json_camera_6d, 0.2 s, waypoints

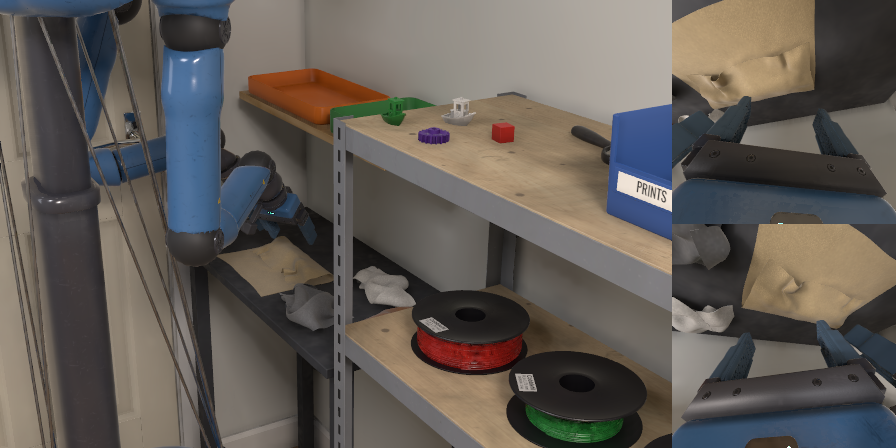R -96 21 2123, 30 60 74, -87 -14 46, 86. L -173 -24 2244, 50 73 46, -6 -50 86, 86. Base. Camera 899, 0 -93 -36
{"right": {"position": [-0.096, 0.021, 2.123], "rotation": [-0.382, 0.786, -0.486, -0.875, -0.137, 0.465], "gripper": 0.086}, "left": {"position": [-0.173, -0.024, 2.244], "rotation": [-0.863, 0.463, 0.203, -0.064, -0.499, 0.864], "gripper": 0.086}, "base": [0.000, 0.000, 0.000]}

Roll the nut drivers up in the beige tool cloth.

{"right": {"position": [-0.089, 0.025, 2.127], "rotation": [-0.282, 0.756, -0.591, -0.926, -0.053, 0.373], "gripper": 0.086}, "left": {"position": [-0.167, -0.022, 2.250], "rotation": [-0.890, 0.351, 0.292, 0.070, -0.528, 0.846], "gripper": 0.086}, "base": [0.000, 0.000, 0.000]}
